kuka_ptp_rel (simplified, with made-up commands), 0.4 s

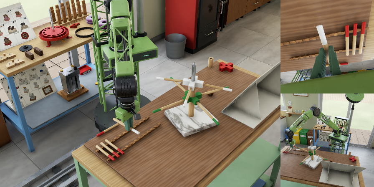R joints 17 48 78 0 54 -43, 963 -268 921, 0 0 -100, 45 -89 0, 11. Torso joints 588. Base. Camera 2103 -622 1972, -77 28 -58, 37 93 -4

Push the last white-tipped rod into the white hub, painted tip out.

PTP_REL {A1 -3.91, A2 -5.99, A3 2.55, A4 -0.21, A5 3.71, A6 -9.78}
GRIP(0.0)
